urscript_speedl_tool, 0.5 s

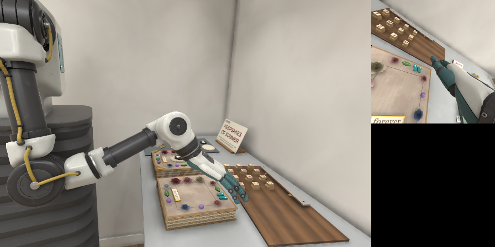R 81 316 485, 0 100 0, 100 0 -3, 27, tips 62 100 76, 25 139 102, 4 147 109, -18 139 103, -40 111 96. Base. Camera 398, 1 23 97, 100 -5 0

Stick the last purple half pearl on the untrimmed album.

speedl(in_tool([0.000, 0.000, 0.000, 0.00, 0.00, 0.00]), a=5)
rq_move(255)
set_thumb([-0.055, -0.103, 0.021])
set_index([-0.019, -0.181, 0.048])
set_middle([0.002, -0.211, -0.060])
set_ring([0.016, -0.207, -0.047])
set_little([0.038, -0.160, -0.033])
set_base([0.000, 0.000, 0.000])
